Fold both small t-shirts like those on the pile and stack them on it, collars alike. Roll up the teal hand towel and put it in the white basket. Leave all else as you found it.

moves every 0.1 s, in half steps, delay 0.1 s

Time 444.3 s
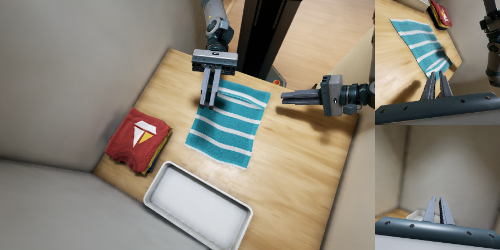C569 R496622305481493402402495520013e504644454 L566674334422556529465424554013e652639393

R445578457536516518500e490506444
R439596452544516522500e485504435
R434608451553516523500e482504425
R436622452560512527500e480502416
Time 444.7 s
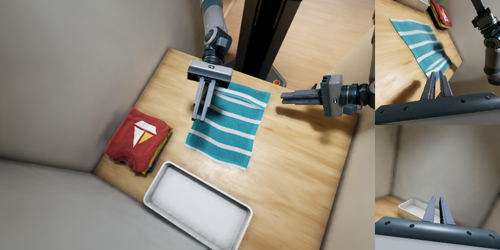C569 R488633299473506404405483526013e503645447 L566674334422556529465424554013e652639393

R438630456567508527500e477500409
R444636461576502526500e477496403
R452636467580496524500e475490396
R463634476584488523500e475486392
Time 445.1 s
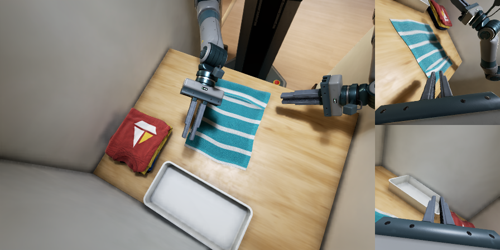C569 R479652291465532412410461522013e500645434 L566674334422556529465424554013e652639393

R477628487586478519500e475482392
R490618497589468516500e477478390
R503604505588460511500e475474392
R516588512585454505500e477470393
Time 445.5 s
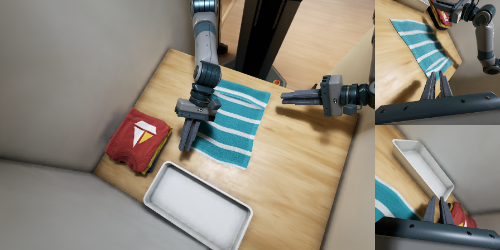C569 R474672288466563431415447494013e497643419 L566674334422556529465424554013e652639393

R525570520578448500500e478468399
R532552527572446495500e478466404
R537536531567444492500e481466411
R538520532560444488500e483464418
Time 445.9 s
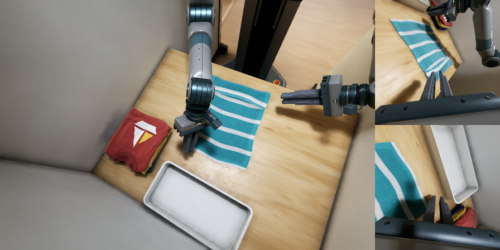C569 R477685290478587456424457452013e494638404 L566674334422556529465424554013e652639393

R539508531551446487500e485466425
R536498528542452485500e487468436
R533492526535458484500e489472446
R526490523528466487500e492476455
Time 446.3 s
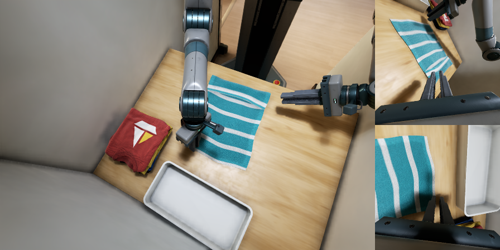C569 R483688294493598479440479423013e491634393 L566674334422556529465424554013e652639393

R519488518521474489500e494480465
R513492513513482493500
R507494508
hold
